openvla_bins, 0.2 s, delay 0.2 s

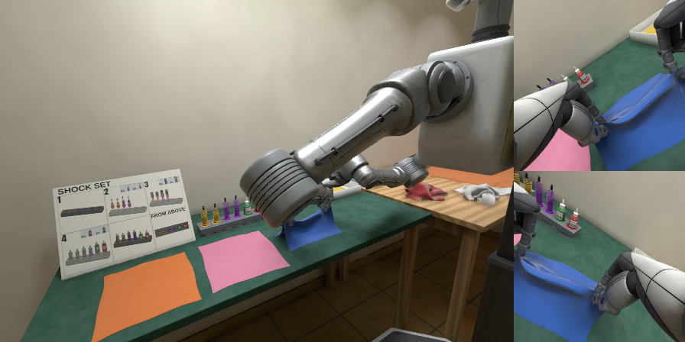R 274 154 940, -1 98 19, -44 -17 88, 0, tips 17 43 133, 18 56 133, 7 48 68, -11 47 60. L 118 193 868, 14 95 27, 43 19 -88, 0, tips 16 -36 134, 19 -52 134, 7 -48 68, -11 -47 60. Base. Camera 482, -6 -97 -25

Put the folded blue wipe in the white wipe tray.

126 115 129 122 129 125 0 128 128 128 128 128 128 128 128 128 128 128 128 126 113 128 122 129 125 0 128 128 128 128 129 128 128 128 128 128 128 128 128 128 128
